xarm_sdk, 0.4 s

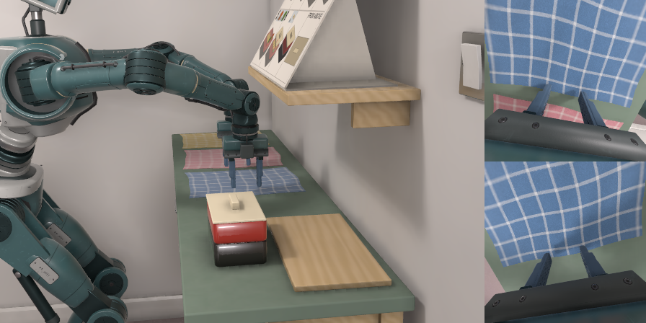R 538 -242 833, 1 7 -100, 100 -7 0, 55. L 553 -12 830, -1 -7 -100, -100 7 0, 53. Base. Camera 272 -1786 1281, 16 96 -24, 99 -17 -2
right.set_servo_cartesian([537.7, -241.7, 833.3, 179.8, -4.2, 86.2])
right.set_gripper_position(425)
left.set_servo_cartesian([552.6, -12.0, 830.4, 179.8, -4.2, -94.0])
left.set_gripper_position(411)
base.move(0.0, 0.0, 0.0)

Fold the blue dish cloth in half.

right.set_servo_cartesian([539.5, -240.5, 821.6, 179.8, -4.2, 86.2])
left.set_servo_cartesian([552.3, -13.2, 820.2, 179.8, -4.2, -94.0])
